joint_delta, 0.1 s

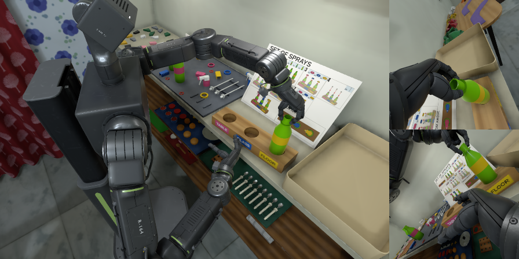R joints -9 48 -20 127 119 -23 12, 375 -73 937, -15 99 0, 99 15 0, 81, tips 13 -10 103, 18 89 104, 3 90 105, -11 90 102, -24 88 86. L joints 97 7 -88 72 79 -63 29, 588 -106 1030, 0 2 -100, -76 65 1, 20, tips 13 -21 104, 20 -54 105, 5 -54 105, -8 -36 47, -18 -35 43. Torso joints 680. Base. Camera 181 -604 1569, 12 69 -71, 98 -21 -4

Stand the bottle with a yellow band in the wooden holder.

Rt500500500i500500500 L481504490510480516511486t501488497i499506498m500506498r500501500l500500501 B500500500
